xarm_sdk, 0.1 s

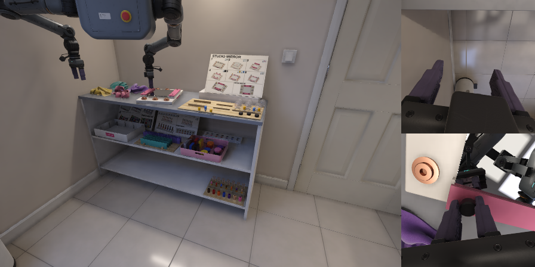R 507 1 890, 0 0 -100, -95 -32 0, 25. L 301 450 992, 0 0 -100, -53 -85 0, 76. Base. Camera -1108 -375 1239, 90 -2 -44, -2 -100 1
right.set_servo_cartesian([506.7, 1.5, 889.8, -179.9, -0.3, -71.5])
right.set_gripper_position(222)
left.set_servo_cartesian([301.2, 450.1, 991.5, -179.9, 0.0, -32.2])
left.set_gripper_position(691)
base.move(0.0, 0.0, 0.0)

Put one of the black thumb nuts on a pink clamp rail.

right.set_servo_cartesian([504.5, 1.2, 886.8, -179.9, -0.3, -97.0])
right.set_gripper_position(1)
left.set_servo_cartesian([300.9, 450.1, 991.5, -179.9, 0.0, -32.2])
base.move(-0.1, -0.2, 0.0)
